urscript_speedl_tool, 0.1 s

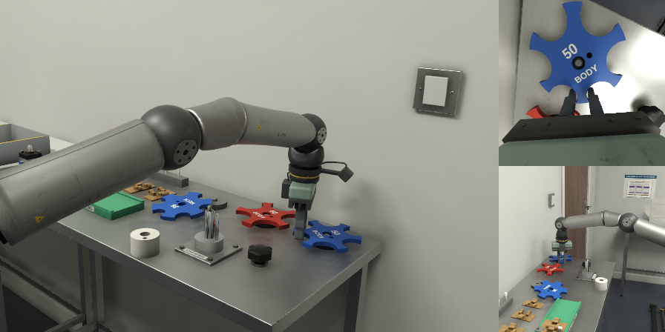R 130 444 1002, 0 100 0, -22 0 -97, 22. Base. Camera 465, 1 29 96, 100 -4 0

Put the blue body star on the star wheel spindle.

speedl(in_tool([0.002, 0.000, -0.011, 0.00, 0.00, 0.00]), a=5)
rq_move(227)
set_base([0.000, 0.000, 0.00])
